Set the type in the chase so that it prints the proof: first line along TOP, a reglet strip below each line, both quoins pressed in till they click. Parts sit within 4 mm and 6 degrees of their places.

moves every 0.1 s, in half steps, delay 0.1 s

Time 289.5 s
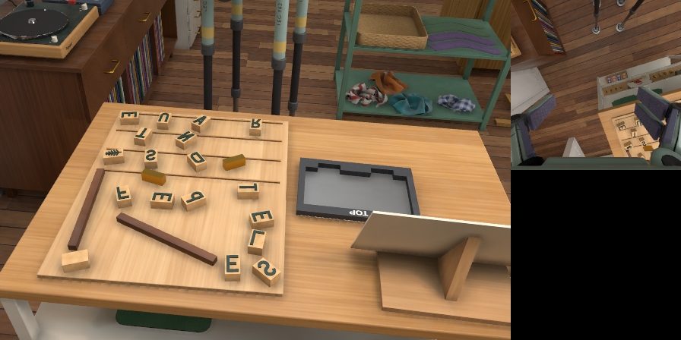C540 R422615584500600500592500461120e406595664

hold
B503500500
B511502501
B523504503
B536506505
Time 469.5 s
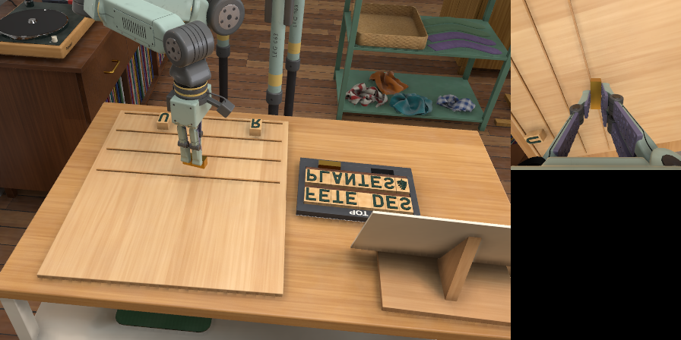C540 R475660449499600500470500405017e414605516

R632494510498492499500
R632496510498494499500
R627498509501494498500
R632500510501492498500
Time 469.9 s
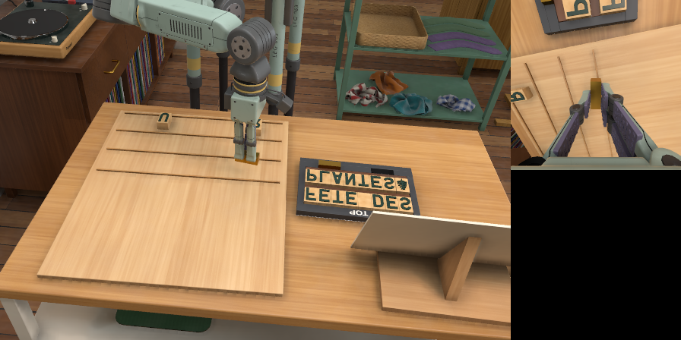C540 R503659452499600500475500403017e429602504

R630500509498492499500
R630502509498494499500
R632504510498494499500
R629506511498494499500
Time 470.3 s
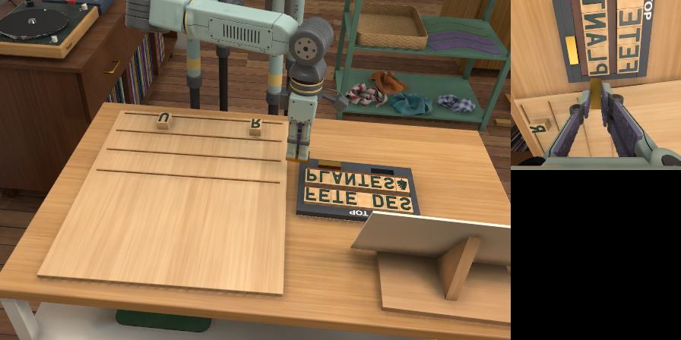C540 R530659454500600501480500402017e450602494

R633508512498492499500
R630508509498492499500
R620508509498494499500
R607508508498494499500
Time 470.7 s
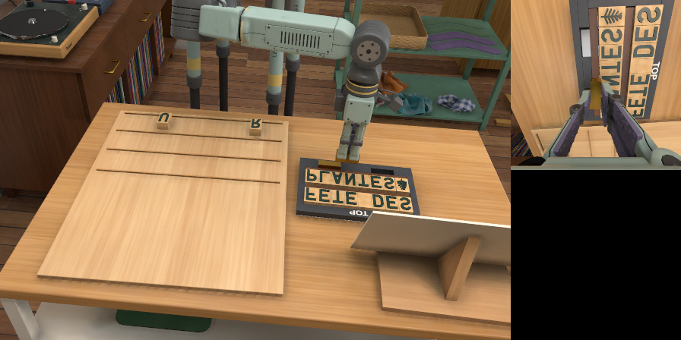C540 R558661456499600500485500401017e474604488

R581510505
R553512502498498499500
R524516499
R508522499
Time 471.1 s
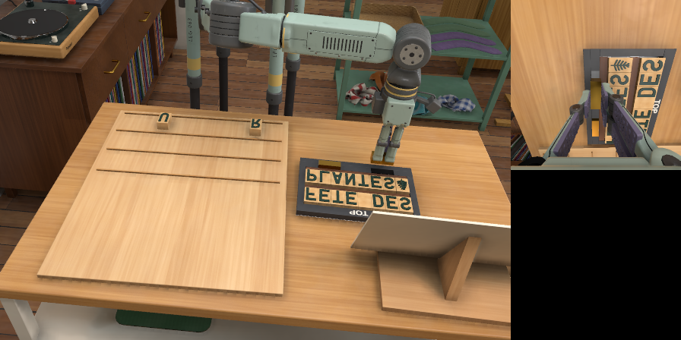C540 R575663458499600500488500401017e491607488

R498518499
R498512499
R500504500
hold
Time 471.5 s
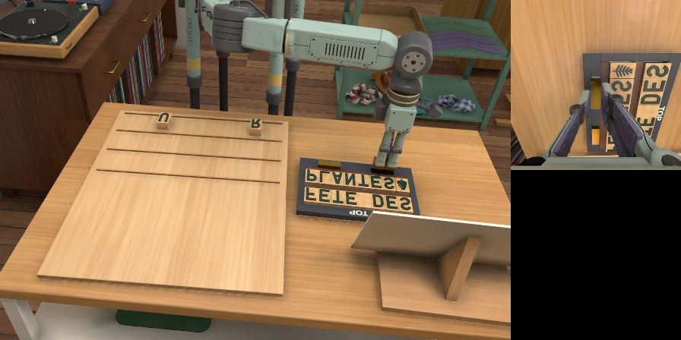C540 R576667458500600500488500401017e491609488

hold
hold
R500506500
R499514502
R499518502
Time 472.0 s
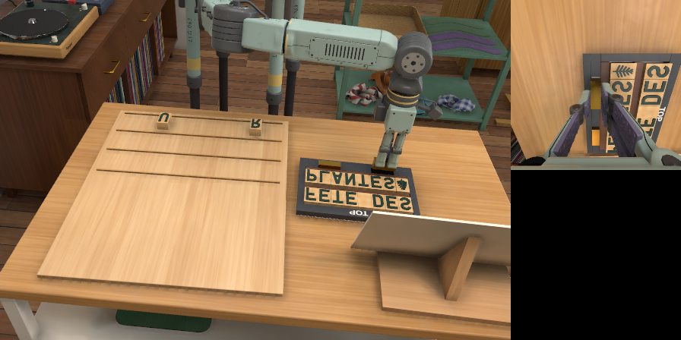C540 R577667458500600500488500401017e491609488

R500516500
R500514500
R500514500
R500510500
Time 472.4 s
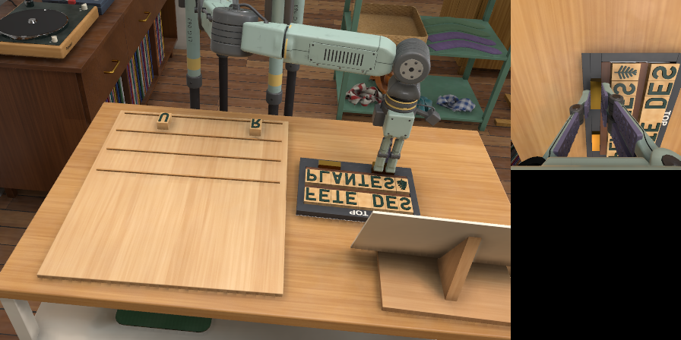C540 R576671458500600500488500401017e491610487

hold
hold
hold
R500506500
R500514500
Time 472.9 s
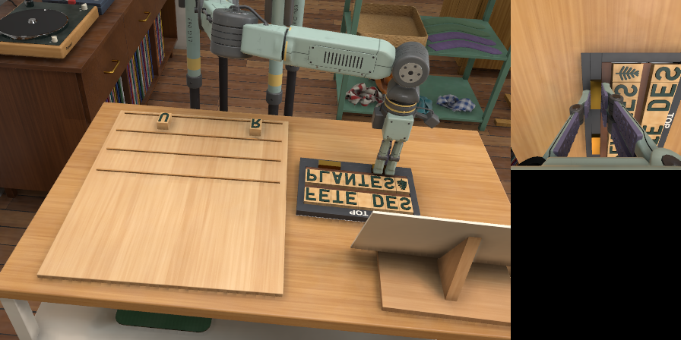C540 R576672458500600500488500401017e491611487

R500520500
R500524500
R500526500
R500524500
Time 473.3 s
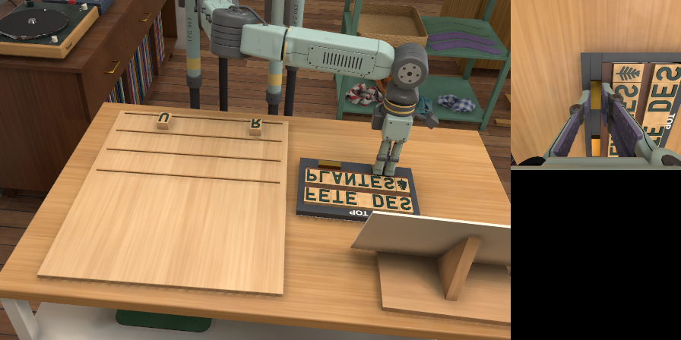C540 R576673458500600499488499401017e491612487

R500514500
R500504500
R500500500
R500496500
hold
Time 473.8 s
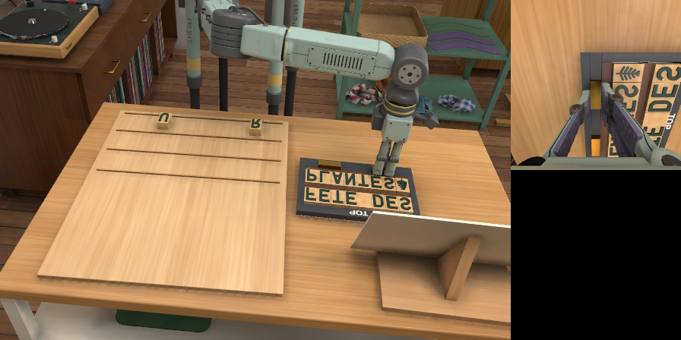C540 R576673458500600499488499401017e491611487

hold
R500498500500500500510
R500496500500500500506
R500488500
R498476499502500501518
R487462494
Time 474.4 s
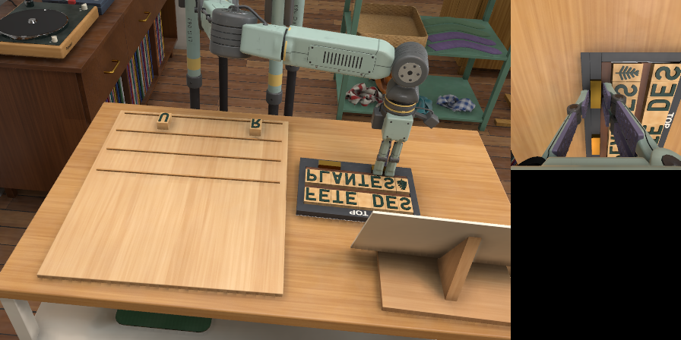C540 R576672458500600499488499401023e490611487

R466454488500500500537
R437458476
R414464465500500500540
R395470457501500498535
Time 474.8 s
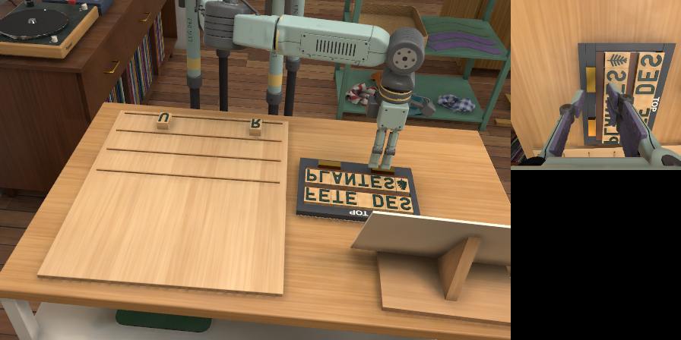C540 R570663455500600499488499401043e485607488

R385468454501500498540
R381464453502500501536
R385458454502500501531
R383460453
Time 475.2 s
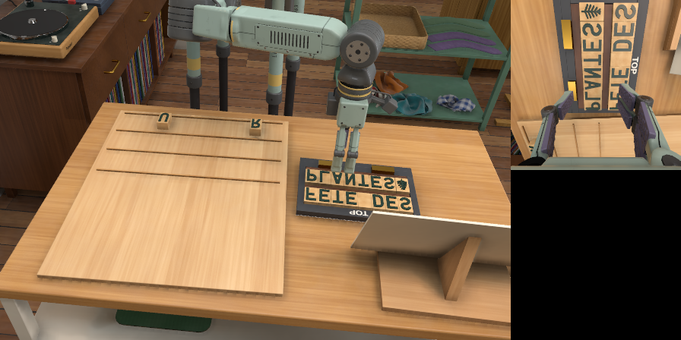C540 R546656446501600500488500401079e467603489

R381462453
R388466456
R404472462
R429480472
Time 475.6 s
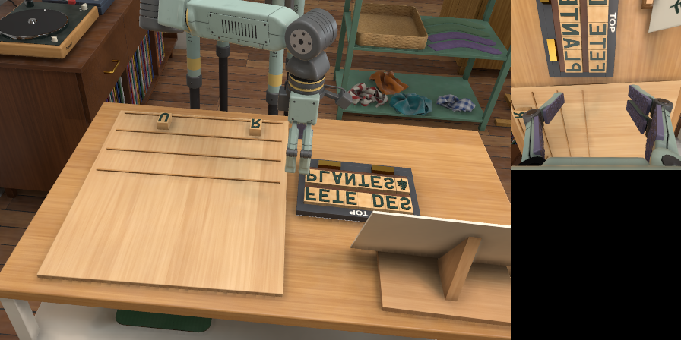C540 R522648436501600500488500401101e453601493

R450488479
R475494490
R493500496
hold
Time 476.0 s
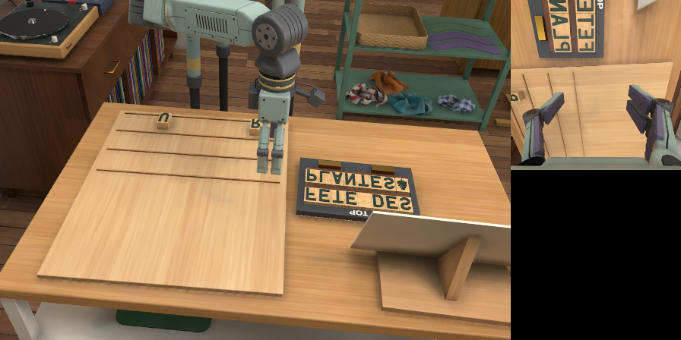C540 R511645432501600500488500401101e448600495

hold
hold
hold
hold
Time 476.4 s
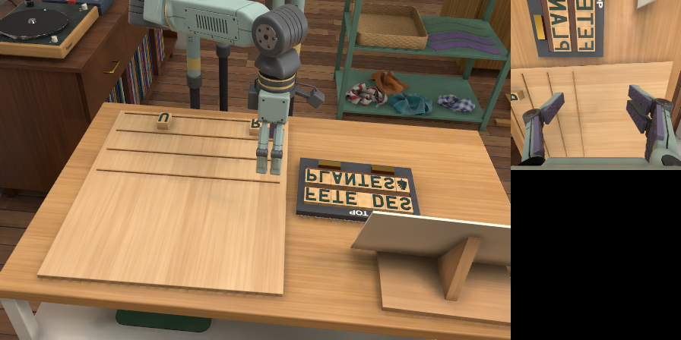C540 R511645432500600500488500401101e448600495

hold
hold
hold
hold
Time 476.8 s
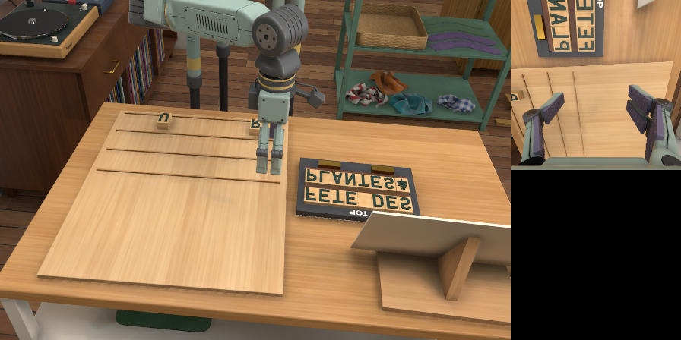C540 R511645432500600500488500401101e448600495

hold
hold
hold
hold
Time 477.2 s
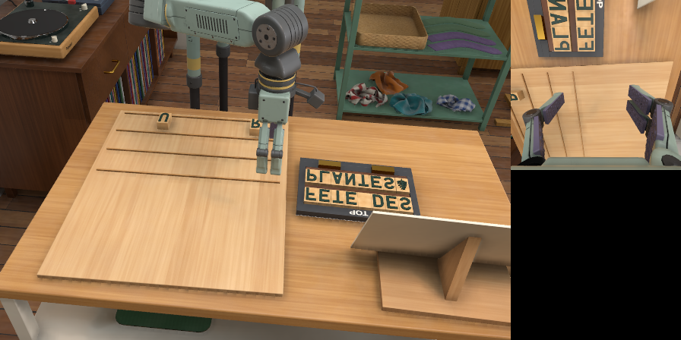C540 R511645432500600500488500401101e448600495

done
